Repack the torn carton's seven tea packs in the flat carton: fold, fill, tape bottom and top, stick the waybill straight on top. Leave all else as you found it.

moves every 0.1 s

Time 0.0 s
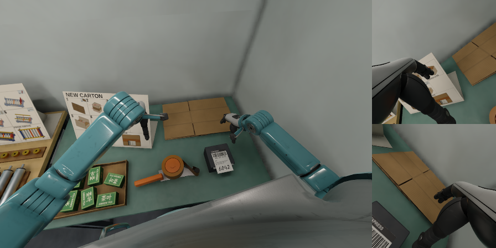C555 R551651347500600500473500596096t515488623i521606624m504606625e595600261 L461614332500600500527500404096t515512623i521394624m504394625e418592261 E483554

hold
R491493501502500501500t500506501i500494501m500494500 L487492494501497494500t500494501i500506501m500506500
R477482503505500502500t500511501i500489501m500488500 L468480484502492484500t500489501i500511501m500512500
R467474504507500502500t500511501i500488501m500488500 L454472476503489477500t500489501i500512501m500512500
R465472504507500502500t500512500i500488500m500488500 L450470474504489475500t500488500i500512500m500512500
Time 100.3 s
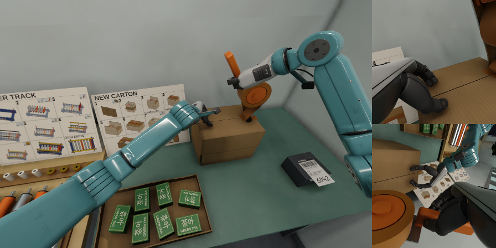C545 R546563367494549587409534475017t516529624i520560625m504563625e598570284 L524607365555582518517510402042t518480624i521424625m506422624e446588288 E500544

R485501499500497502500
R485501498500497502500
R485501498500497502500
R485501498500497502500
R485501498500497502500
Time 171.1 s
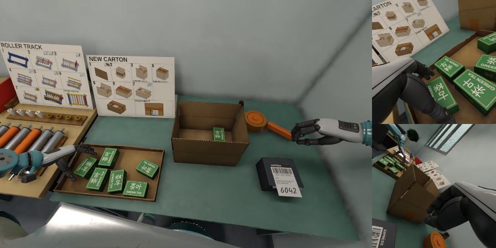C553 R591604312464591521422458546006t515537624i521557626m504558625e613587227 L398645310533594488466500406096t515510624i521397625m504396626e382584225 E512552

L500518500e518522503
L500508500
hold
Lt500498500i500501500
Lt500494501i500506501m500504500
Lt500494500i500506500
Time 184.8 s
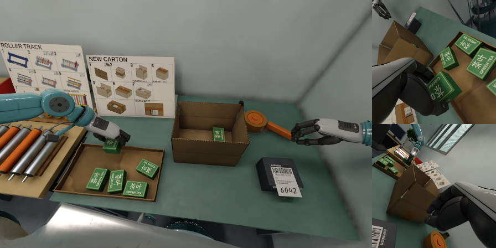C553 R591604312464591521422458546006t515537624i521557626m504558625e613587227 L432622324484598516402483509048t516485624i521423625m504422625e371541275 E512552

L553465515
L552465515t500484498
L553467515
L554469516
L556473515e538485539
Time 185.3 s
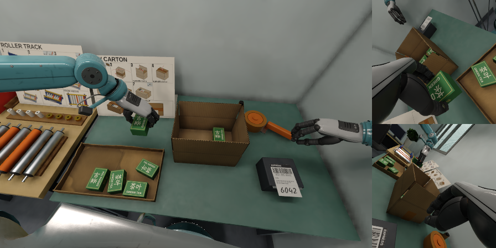C553 R591604312464591521422458546006t515537624i521557626m504558625e613587227 L464603332484598515402483508048t515485624i521423625m504422625e385536295 E512552

L557477514e541484536
L559483514500499500500e546488534
L560488514e550491531
L562493514e555495528
L562495514501499499500e557496523
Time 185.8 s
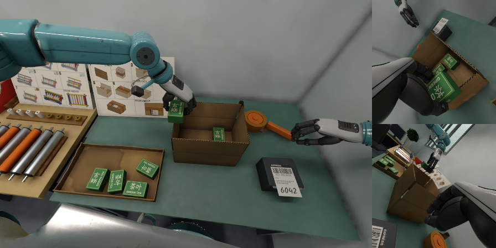C553 R591604312464591521422458546006t515537624i521557626m504558625e613587227 L496596339483598514402482507048t515485624i521423625m504422625e412529312 E512552

L558501512
L551507511
L540518510
L528528510
L514539508
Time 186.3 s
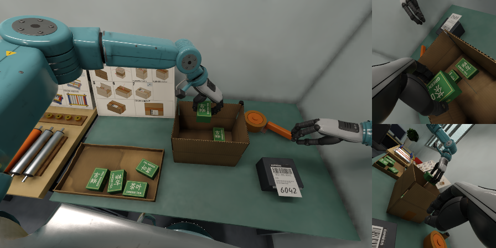C553 R591604312464591521422458546006t515537624i521557626m504558625e613587227 L518604344484598514402483506048t515485624i521423625m504422625e436535318 E512552

L503548506e512525501
L498553505
L496554506
L497552504
L497547503
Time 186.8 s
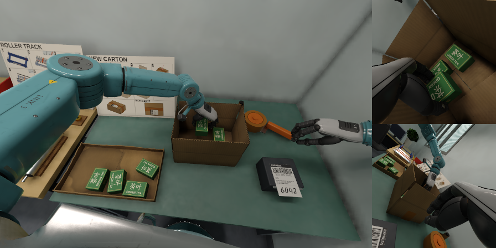C553 R591604312464591521422458546006t515537624i521557626m504558625e613587227 L518632347484598515402483506048t515485624i521423625m504422625e442551317 E512552

L498540502e509524494
L499534501e510519495
L500527500
L500520500t500487498i500508499m500504499
L500510500t500496500i500503500m500501500
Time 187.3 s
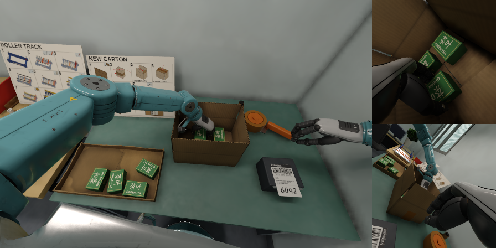C553 R591604312464591521422458546006t515537624i521557626m504558625e613587227 L518647347484598515402483506048t515485624i521423625m504422625e446561314 E512552

L500503500t500501500i500499500m500499500
Lt500501500i500499500m500499500
L500500500500499500500t500502500i500498500m500498500
Lt500502500i500498500m500498500
Lt500504500i500495500m500496500
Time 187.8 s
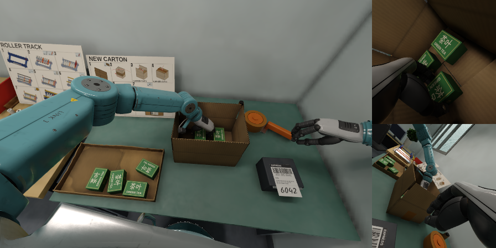C553 R591604312464591521422458546006t515537624i521557626m504558625e613587227 L518647347484598515402483505054t515488625i521420625m504420625e447562314 E512552

Lm500496500
Lt500502500
hold
Lm501498500
Lm501499500
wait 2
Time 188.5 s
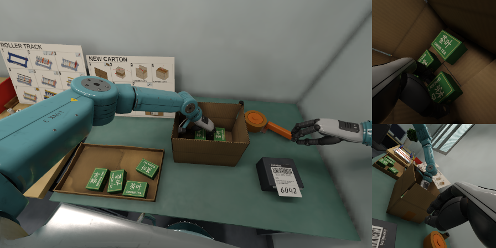C553 R591604312464591521422458546006t515537624i521557626m504558625e613587227 L518647347484598515402483505060t515491624i521416625m505416625e446562314 E512552

L500481500
L500462500
L501450499
L501447497e489464507
L502441497e491461506
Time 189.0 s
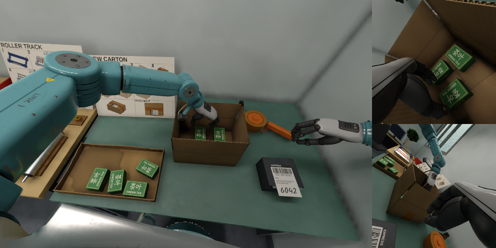C553 R591604312463591521422458546006t515537624i521557626m504558625e613587227 L518625346484597515402483505060t515491624i521416625m505416625e441549317 E512552

L502439495e489462503
L497443492498498500500e486467501
L490450489496496500500t500503500i500497500m499497500e480470498
L479461483493492500500t500506500i500493500m499493500
L468474477490488499500
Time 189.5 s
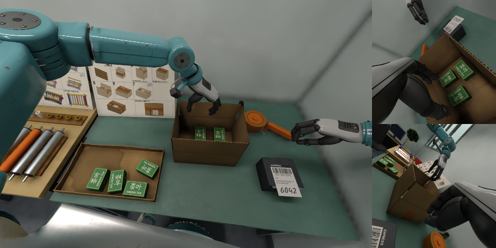C553 R591605312463591521422458546006t515537624i521557626m504558625e613587227 L512599340483598507401483498068t515495625i521412625m504411625e431532318 E512552

L457487472487483499500m500496500
L449496467484480499500e447493484
L444500464483479499500
L443503464483479499500
L445507465484479499500
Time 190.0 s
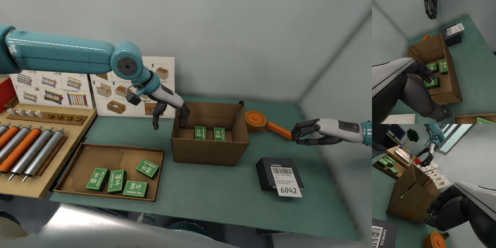C553 R591604312463591522422458546006t515537624i521557626m504558625e613587227 L487596323488597478406482470073t515497625i521410625m504409625e402529308 E512552

L449513468485478499500
L457522473488477499500
L465532479491477499500
L473543486494477499500e479516476
L480551491497476500500
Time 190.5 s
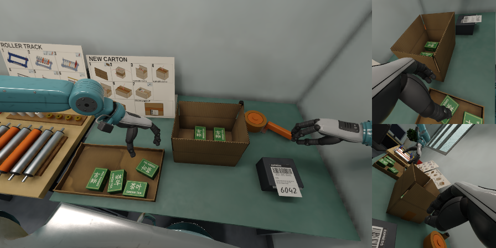C553 R591604312463591522422458546006t515537624i521557626m504558625e613587227 L465613309506591458428475435073t515497625i521409625m504409625e381537291 E512552

L484556493499475500500
L487554494500477500500
L492534496500486500500
L497512499
hold
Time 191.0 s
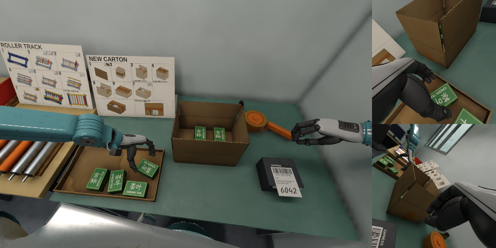C553 R591604312464591521422458546006t515537624i521557626m504558625e613587227 L461631307517590461448474419073t515497625i521409625m504409625e379546287 E512552

hold
L500500500
hold
L500507500
L500520500500499500500
L499528500
L499529500
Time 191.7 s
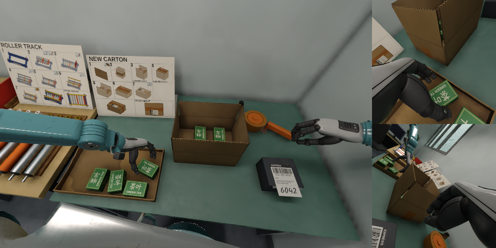C553 R591604312464591521422458546006t515537624i521557626m504558625e613587227 L461638307517590461448474418073t515497625i521409625m504409625e381549289 E512552

L499526500
L500524500
L500519500e507508506
hold
hold
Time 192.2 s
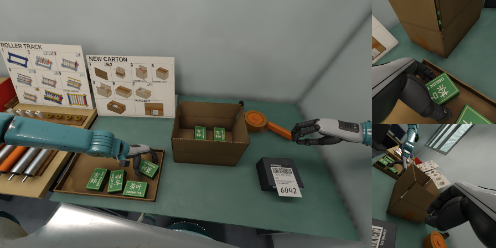C553 R591604312464591521422458546006t515537624i521557626m504558625e613587227 L461648307517590461448475418072t515497625i521409625m504410625e384554292 E512552

L499501500
Lt500495500i500505500m500505500
hold
Li500505500m500505500
Lt500496500i500505500m500505500
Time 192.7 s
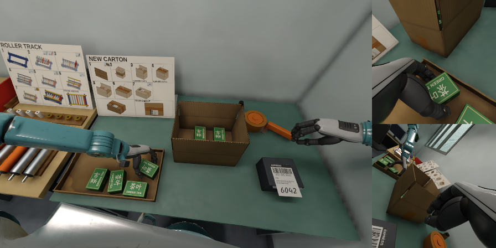C553 R591604312464591521422458546006t515537624i521557626m504558625e613587227 L461648307517590461448475418063t515492625i521415625m504415625e384554292 E512552

Lt500496500i500505500m500505500
Lt500496500i500505500m500505500
Lt500496500i500505500m500505500
Lt500496500i500505500m500505500
Lt500501500i500505500m500500501
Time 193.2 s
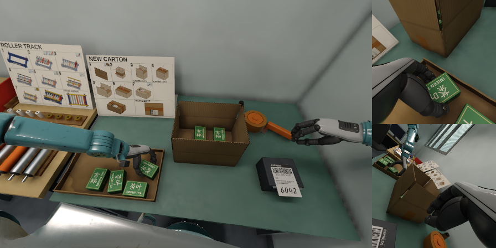C553 R591604312464591521422458546006t515537624i521557626m504558625e613587227 L461648307517590461448475418053t515489625i521421625m504421625e384554292 E512552

Lt500498500i500501500m499500500
Lt501491499i500504499m500502499
Lt501484498i500507499m500504499
L500492500t501483498i500509499m500505499
L500477500t501484498i500511499m500507499
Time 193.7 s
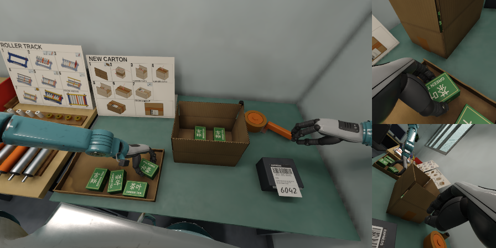C553 R591604312463591521422458546006t515537624i521557626m504558625e613587227 L461646307517590461449475418048t515485624i521422625m504422625e384553291 E512552

L500465500i500512498
L500462500t501485498i500512498m500508499
L500471499m500507499
L500486500
hold
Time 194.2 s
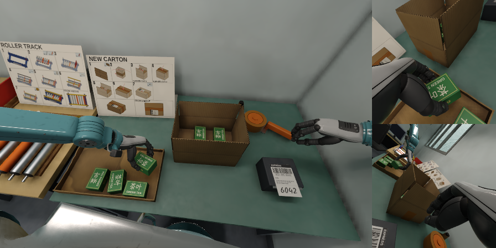C553 R591604312463591521422458546006t515537624i521557626m504558625e613587227 L461632307517590461449475418047t515485624i521423625m504423625e379546287 E512552

hold
hold
L506474502500511500500
L513448505500521500500
L517438506500525500500
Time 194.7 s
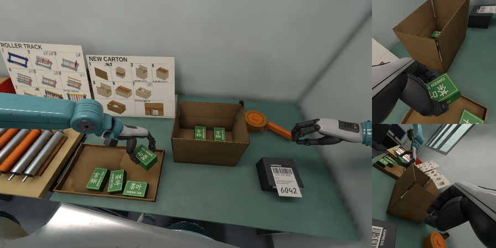C553 R591604312464591521422458546006t515537624i521557626m504558625e613587227 L464618309510591459434475429047t515485624i521423625m504423625e380541288 E512552

L520442507500526500500e512474516
L526451510500527500500e523476526
L534461514499527500500
L543473519499526500500
L551483522500526500500
